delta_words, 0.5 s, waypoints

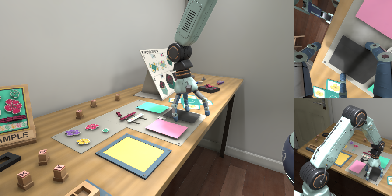R 184 283 690, 22 96 -15, -81 27 53, 124, tips 0 -69 147, 61 35 147, -61 34 147. Base. Camera 308, 1 31 95, 100 -2 0

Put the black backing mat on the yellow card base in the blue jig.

R left 3 down 1 away 1 tipaway 0 close 13t500514500i497499500m503499500 B500500500
